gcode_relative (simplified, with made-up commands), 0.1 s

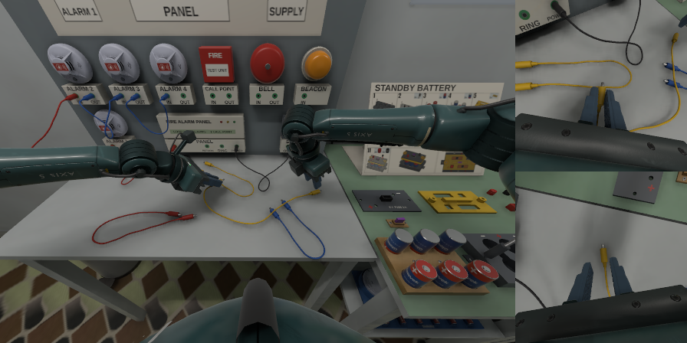R 493 -160 62, 18 -36 -92, -90 -44 0, 28. L 495 122 57, 45 -54 -71, -77 -64 0, 11. Base. Head 0 40. Camera 114 0 412, 77 0 -64, 0 -100 0

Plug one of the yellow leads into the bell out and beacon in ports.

T1 G91 G1 X2.0 Y-6.1 Z-11.4 A0.6 B0.0 C-1.3 S27.6
T2 G91 G1 X0.0 Y0.0 Z0.0 A0.0 B0.0 C0.0 S0.0
